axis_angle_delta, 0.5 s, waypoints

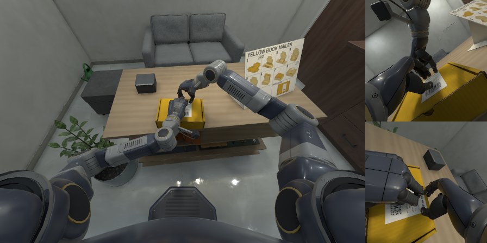R 578 -19 88, 1 2 -100, 63 78 3, 37, tips 10 23 124, 24 74 126, 7 75 126, -10 40 66, -22 39 59. L 523 -6 90, 68 -16 -72, -70 16 -70, 14, tips 17 -32 125, 24 -60 125, 6 -60 125, -10 -40 66, -22 -39 59. Base. Head 0 54. Camera 104 0 552, 58 0 -81, 0 -100 0

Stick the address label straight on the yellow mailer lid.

right position: -3.6 -9.1 7.8; rotation: 0.56 -0.81 0.17 0.6; gripper: 4.2; thumb: 0.5 -0.4 0.1; index: 0.0 0.1 0.0; middle: -0.1 0.0 0.0; ring: 0.0 0.0 0.0; little: 0.0 0.0 0.0
left position: -0.9 7.4 7.5; rotation: 0.02 -0.19 0.98 9.4; gripper: 3.1; thumb: -0.2 0.9 -0.1; index: 0.0 -1.0 0.0; middle: 0.0 -1.0 0.0; ring: 0.0 0.0 0.0; little: 0.0 0.0 0.0
base: 0.0 0.0 0.0
